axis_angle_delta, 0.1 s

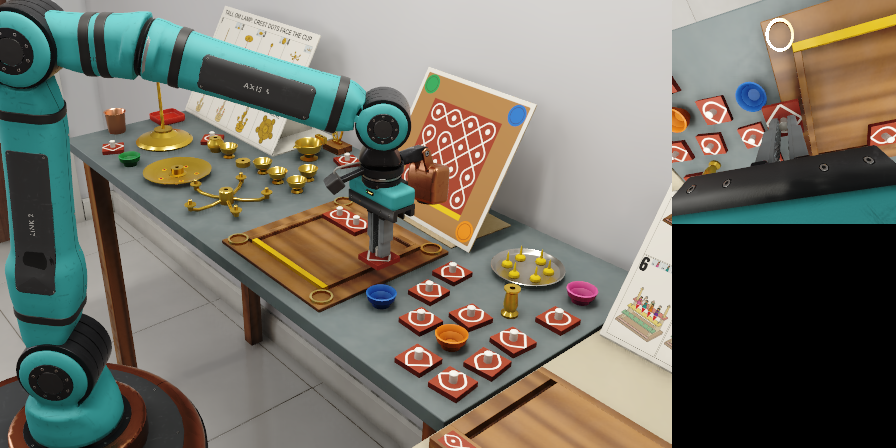R 542 -323 76, 0 -1 -100, -13 99 -1, 11. Camera -83 -1249 703, 45 77 -46, 86 -51 0

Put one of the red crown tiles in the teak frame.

position: 3.6 6.4 0.0; rotation: 0.85 -0.44 0.28 0.6; gripper: 0.0
